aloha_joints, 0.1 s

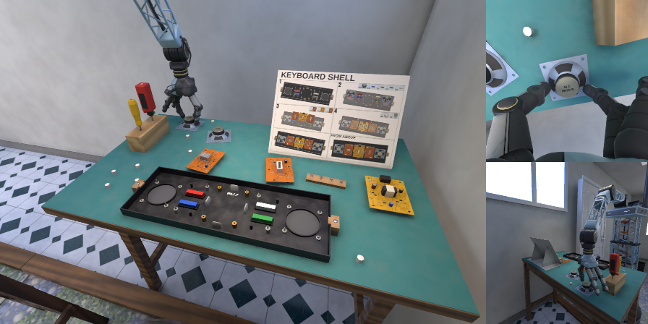R joints -19 91 6 48 -9 41 -61, 836 303 50, 0 0 -100, 7 100 0, 60, tips 0 -43 176, 30 124 157, 0 41 178, -30 124 157. Torso joints 908. Base. Camera 87 -413 523, 69 41 -60, 48 -88 -4
[-0.329, 1.589, 0.098, 0.841, -0.149, 0.717, -1.059, 0.40, 0.000, -0.043, 0.176, 0.030, 0.124, 0.157, 0.000, 0.041, 0.178, -0.030, 0.124, 0.157, 0.908, 0.000, 0.000, 0.000]

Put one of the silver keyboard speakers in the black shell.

[-0.333, 1.611, 0.095, 0.817, -0.152, 0.713, -1.056, 0.39, 0.000, -0.042, 0.176, 0.030, 0.124, 0.158, 0.000, 0.040, 0.178, -0.030, 0.124, 0.158, 0.909, 0.000, 0.000, 0.000]
